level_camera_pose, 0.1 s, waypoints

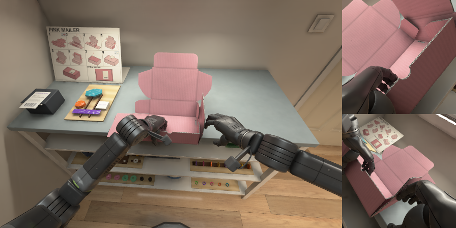R 151 459 331, -19 92 36, -42 -40 82, 53, tips 16 20 125, 20 85 127, 4 90 125, -12 92 122, -28 95 107. L -50 539 390, 5 99 12, -39 13 -91, 66, tips 15 -7 124, 21 -89 125, 4 -87 124, -12 -79 122, -28 -81 109. Base. Head 2 45. Camera 1409, 0 72 69, 100 0 0
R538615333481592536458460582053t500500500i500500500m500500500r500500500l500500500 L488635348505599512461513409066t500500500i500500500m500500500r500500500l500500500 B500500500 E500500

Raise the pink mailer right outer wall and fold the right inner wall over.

R534615334483592534459462583014t502526492i500482497m500487499r500498500l500496502 L487638347503600507460508409050t499500500i501505500m500504501 E499499
